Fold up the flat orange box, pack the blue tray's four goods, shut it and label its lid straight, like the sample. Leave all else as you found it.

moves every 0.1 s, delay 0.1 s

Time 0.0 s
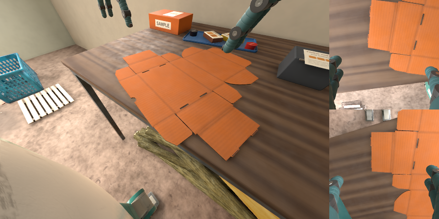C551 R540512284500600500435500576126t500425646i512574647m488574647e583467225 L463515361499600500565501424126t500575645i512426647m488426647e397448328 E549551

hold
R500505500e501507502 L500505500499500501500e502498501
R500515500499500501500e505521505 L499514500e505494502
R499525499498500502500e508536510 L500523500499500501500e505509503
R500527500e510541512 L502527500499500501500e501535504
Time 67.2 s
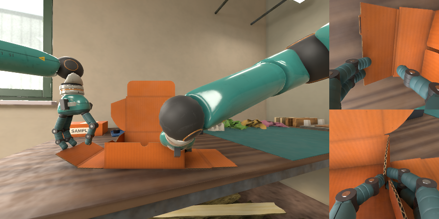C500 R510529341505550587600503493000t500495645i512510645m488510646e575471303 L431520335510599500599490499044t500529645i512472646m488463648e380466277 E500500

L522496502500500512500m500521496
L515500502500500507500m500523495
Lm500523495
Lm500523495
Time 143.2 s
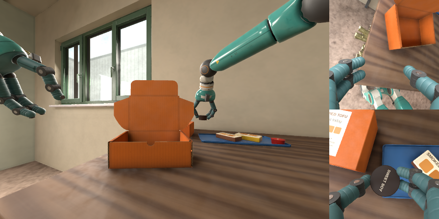C500 R549505388505587549599500490037t500473645i512527646m488527646e582441295 L429492311550582530587453485060t500540645i512462647m488462646e366442227 E500500

R498503452499495500500
R497502452
R496501452499498500500
R497501452499499500500
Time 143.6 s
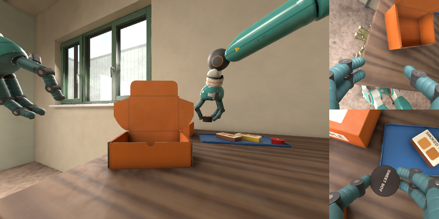C500 R548505367502587549600500496037t500473645i512527646m488527646e595433285 L429492311550582530587453485060t500540645i512462647m488462646e366442227 E500500

R497501453e516489481
R496500454e513489482
R491500461e509495489
R484500470e503502499
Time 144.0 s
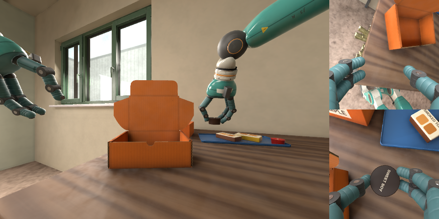C500 R547505349501587549600500497037t500473645i512527646m488527646e603428277 L429492311550582530587453485060t500540645i512462647m488462646e366442227 E500500

R475501482499499500500
R467501492
R460501502500499500500
R455501508500499500500
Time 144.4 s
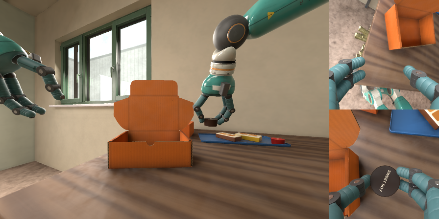C500 R537505338501587548600500498037t500473645i512527646m488527646e599428280 L429492311549582530587453485060t500540645i512462647m488462646e365442227 E500500

R453501510500498500500e458498521
R453501511e457498518
R453500511500498500500e457501516
R454500510e459505514
